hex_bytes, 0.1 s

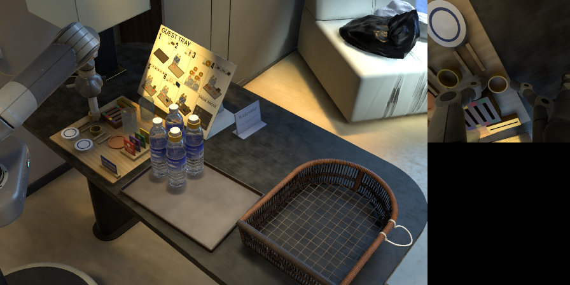R -446 1142 1476, -1 100 2, -33 -2 94, 47, tips 0 -37 176, 30 124 157, 0 34 178, -30 123 158. Base. Camera 1934, 1 66 75, 100 -2 0

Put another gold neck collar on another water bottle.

800800800800800800BE68008138008008008008007E7800800800800800800800
